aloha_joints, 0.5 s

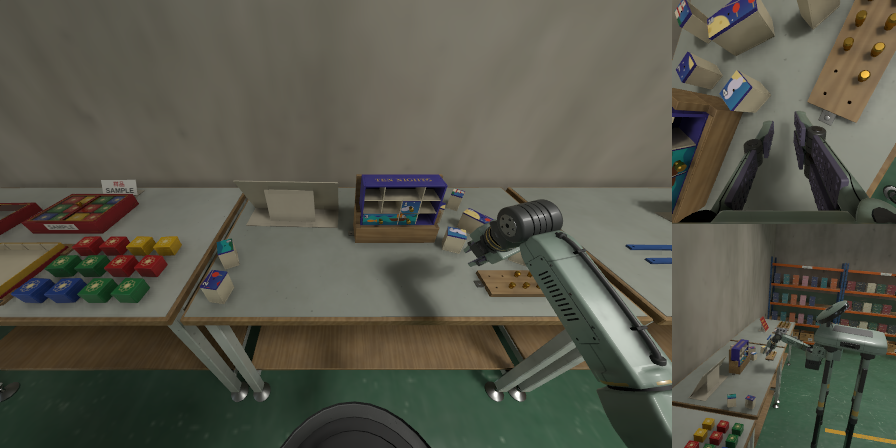R joints 84 80 -71 108 71 -84 -104, 744 -278 96, 50 -7 -86, -73 -56 -38, 26. Torso joints 618. Base. Head 11 39. Camera 240 17 559, 76 15 -63, 20 -98 0
[1.474, 1.391, -1.246, 1.890, 1.243, -1.463, -1.808, 0.21, 0.618, 0.000, 0.000, 0.000, 0.197, 0.679]

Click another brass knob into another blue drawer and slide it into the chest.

[1.286, 1.551, -1.299, 1.257, 1.471, -1.774, -1.983, 0.21, 0.618, 0.000, 0.000, 0.000, 0.196, 0.679]
